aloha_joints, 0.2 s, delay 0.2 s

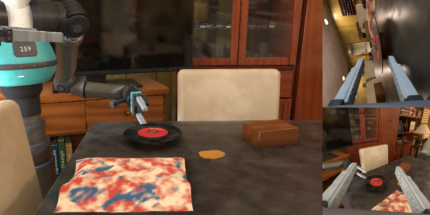R joints 51 34 -23 81 -50 89 -56, 422 -62 318, -21 98 -7, 98 20 -8, 80. L joints -38 1 47 114 109 -64 0, 256 303 43, 91 -39 -14, -13 6 -99, 50. Torso joints 185. Camera 1042 -276 334, -74 62 -26, 64 77 0
[-0.661, 0.015, 0.819, 1.990, 1.911, -1.121, 0.001, 0.62, 0.885, 0.585, -0.400, 1.415, -0.866, 1.551, -0.977, 1.00, 0.185]

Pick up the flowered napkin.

[-0.666, 0.013, 0.825, 1.988, 1.918, -1.128, -0.005, 0.62, 0.885, 0.585, -0.400, 1.415, -0.866, 1.551, -0.977, 1.00, 0.185]
